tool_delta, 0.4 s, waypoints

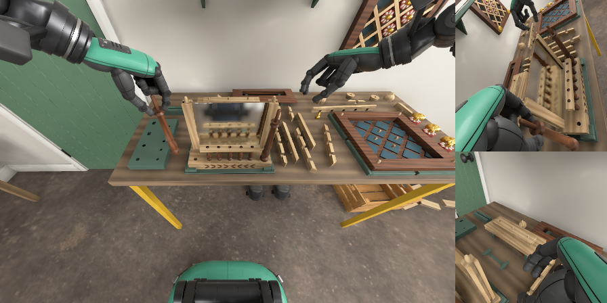R 221 214 371, -53 82 -19, -35 0 94, 28, tips 14 25 124, 24 68 125, 6 68 125, -10 40 66, -22 39 59. L -157 200 284, 1 100 8, -86 5 -50, 6, tips 15 -33 124, 15 -62 125, 7 -45 63, -10 -43 56, -22 -42 51. Base. Head 0 38. Camera 424, 0 78 63, 100 0 0

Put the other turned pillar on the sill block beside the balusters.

R500500500500500500501t500499500i500500500m500500500r500500499l500500500 L529457501500500500494t501487496i502512497m500500500r500500500l500500500 B500500500 E501500
